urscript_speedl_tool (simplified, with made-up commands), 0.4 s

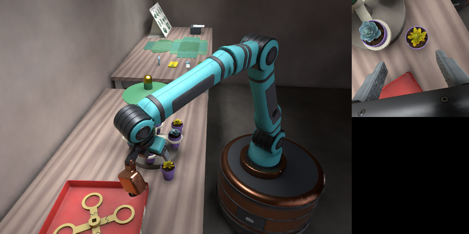R -79 578 630, 18 89 42, 92 1 -40, 77. Base. Camera 747, -1 56 83, 100 1 0

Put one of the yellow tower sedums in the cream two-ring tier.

speedl(in_tool([-0.013, 0.020, -0.001, -0.20, -0.40, 0.55]), a=5)
rq_move(77)
set_base([0.000, 0.000, 0.000])
